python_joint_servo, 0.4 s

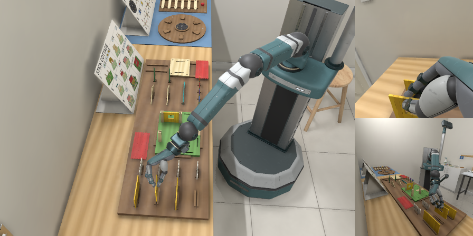R joints 12 73 48 0 63, 907 -141 124, 64 41 -65, 54 -84 0, 0, tips 15 38 123, 21 53 125, 4 54 125. Torso joints 629. Base. Camera 1370 293 1258, -52 -38 -76, -60 80 1
arm.servo_j([0.208, 1.269, 0.838, 0.006, 1.092])
arm.gripper.move(0.000)
arm.move_thumb(0.015, 0.038, 0.123)
arm.move_index(0.021, 0.053, 0.125)
arm.move_middle(0.004, 0.054, 0.125)
torso.move(0.629)
base.move(0.000, 0.000, 0.000)

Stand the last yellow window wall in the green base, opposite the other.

arm.servo_j([0.219, 1.032, 1.023, 0.055, 1.092])
arm.move_thumb(0.016, 0.048, 0.120)
arm.move_index(0.020, 0.046, 0.123)
arm.move_middle(0.005, 0.051, 0.123)
